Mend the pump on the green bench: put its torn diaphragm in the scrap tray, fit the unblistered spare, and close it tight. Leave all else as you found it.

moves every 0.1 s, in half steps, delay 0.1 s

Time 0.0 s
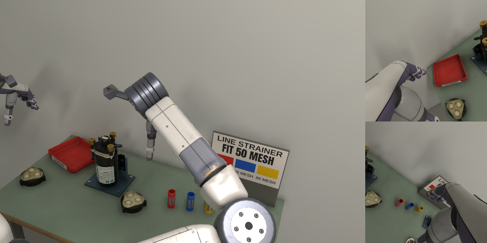C531 R493623431500600500538500592096t515488623i521606624m504606625r487607622l472604602e533611351 L379640488500600500462500408096t515512623i521394624m504394625r487393622l472396602e303636441

hold
R500496500 L500496500
R500484500e500484500 L500484500e500484500
R500466500e500466500 L500466500e500466500
R500450500e500452500 L500450500e500452500
R499442498e499448502 L499442498e503448503
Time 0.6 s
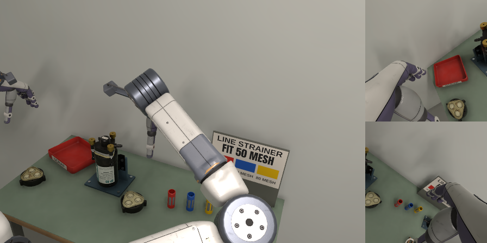C531 R493620431500600500538500592096t515488623i521606624m504606625r487607622l472604602e533608351 L379637488500600500462500408096t515512623i521394624m504394625r487393622l472396602e303633441

R500446500e499450502 L500446500e502452501
R500452500e500452500 L500452500e500452500
R500452500e500452500 L501452502e500452500
R500454500e500452500 L500454500e500452500
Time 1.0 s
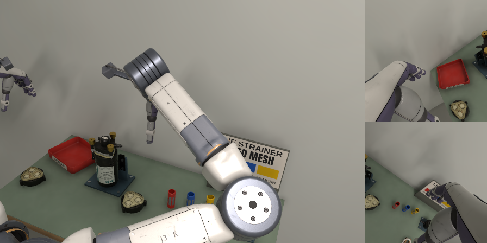C531 R493609431500600500538500592096t515488623i521606624m504606625r487607622l472604602e533598351 L379626488500600500462500408096t515512623i521394624m504394625r487393622l472396602e304623442

R500452500e500452500 L500452500e500452500
R500454500e500452500 L500454500e499452498
R500458500e501454498 L500458500e497454497
R500474500e501466498 L500474500e495466495
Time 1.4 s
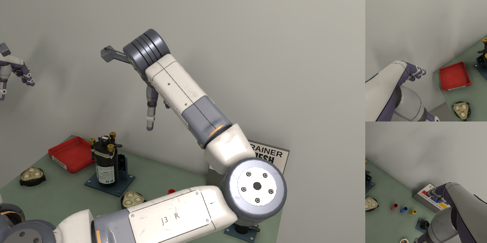C531 R493600431500600500538500592096t515488623i521606624m504606625r487607622l472604602e533589351 L379616488500600500462500408096t515512623i521394624m504394625r487393622l472396602e304614442

R500490500
hold
hold
hold
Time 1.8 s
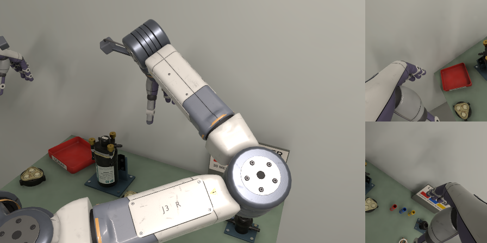C531 R493597430500600500538500592096t515488623i521606624m504606625r487607622l472604602e533584351 L379613488500600500462500408096t515512623i521394624m504394625r487393622l472396602e303609441

L500498500
hold
B501500493
B503500479
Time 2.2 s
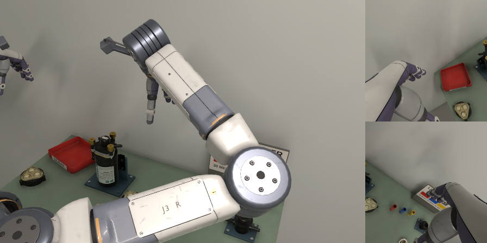C531 R493597430500600500538500592096t515488623i521606624m504606625r487607622l472604602e533584351 L379613488500600500462500408096t515512623i521394624m504394625r487393622l472396602e303609441

B505500461
B507500446
B509501436
B510501433
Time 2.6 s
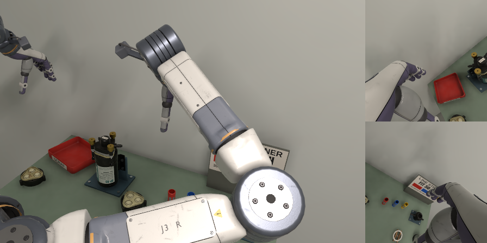C531 R506597420500600500549500587096t515488623i521606624m504606625r487607622l472604602e535584338 L399613491500600500451500413096t515512623i521394624m504394625r487393622l472396602e315609452

B509501434
B507502442
B506502453
B504501469
